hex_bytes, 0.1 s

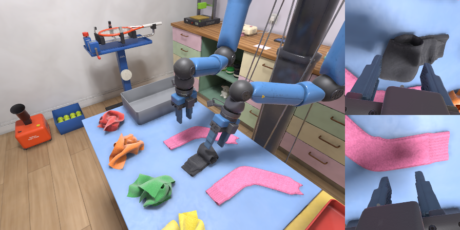R 34 505 627, 0 100 0, -83 0 -56, 40. L 146 538 502, -32 93 -19, -81 -37 -46, 62. Base. Camera 607, -2 62 79, 100 3 0

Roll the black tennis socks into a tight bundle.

8008008008008008009448087E67FC7B37FC7FE57E800800800
